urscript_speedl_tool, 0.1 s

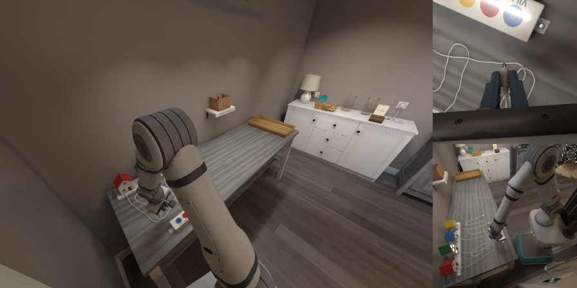R -259 661 431, 1 97 25, -33 24 -92, 11. Base. Camera 1551, 0 55 84, 100 0 0

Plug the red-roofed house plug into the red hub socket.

speedl(in_tool([0.088, -0.038, -0.001, -0.07, -0.64, -0.27]), a=5)
rq_move(254)
set_base([0.000, 0.000, 0.00])
